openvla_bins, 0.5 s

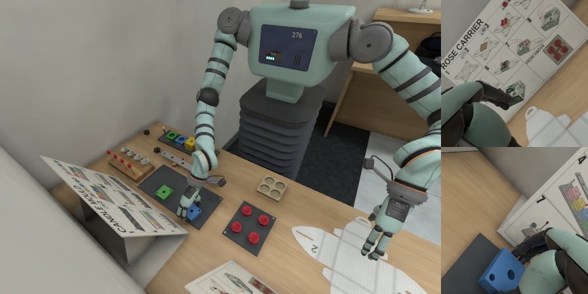R -102 230 710, 3 74 68, -66 52 -54, 44, tips 13 11 104, 18 67 105, 3 68 105. L 355 208 475, 3 74 68, 56 -58 60, 81, tips 13 10 103, 18 -89 104, 3 -89 105. Base. Camera 1467, -3 -74 -67

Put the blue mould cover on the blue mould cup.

120 82 126 128 126 126 94 126 112 134 128 138 131 128 133 130 128 128 128 128 128 128 255 128 128 128 128 128 128 128 128 128 128 128 128
